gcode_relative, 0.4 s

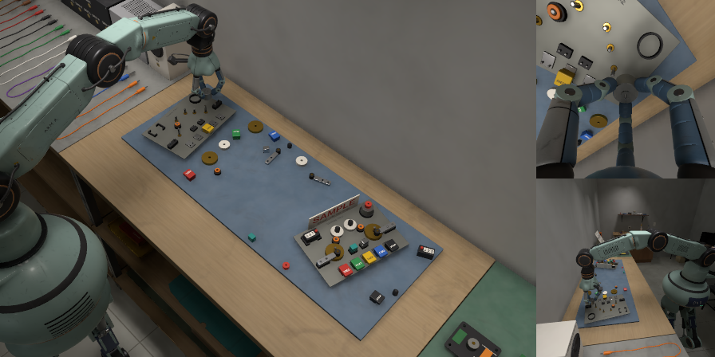R 79 -695 945, 1 -1 -100, 24 -97 1, 26, tips 0 -21 146, 18 11 146, -19 11 146. Base. Camera -939 110 2085, 43 -47 -77, -72 -70 2

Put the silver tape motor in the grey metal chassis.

G91 G1 X0.0 Y0.0 Z0.0 A0.0 B0.0 C0.0 S11.0
M100 (base) 63.1 0.9 0.0
